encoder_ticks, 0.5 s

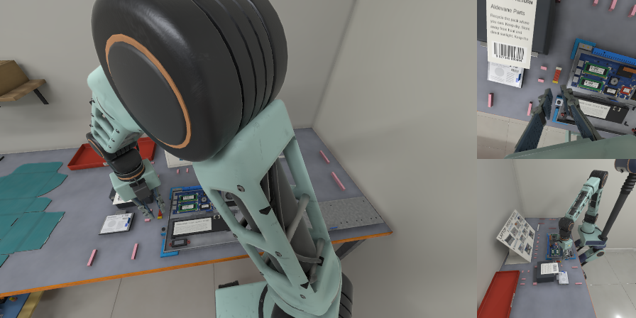R joints -53 22 -6 107 3 52 16, 335 344 870, 0 0 -100, 50 -87 0, 23. Torso joints 243. Base. Camera 1 123 1384, 71 -10 -69, -14 -99 0
1442,2294,1980,3264,2082,2634,2232,23,243,0,0,2048

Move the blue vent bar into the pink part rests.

1553,2283,2013,3280,2064,2631,1920,23,243,0,0,2048
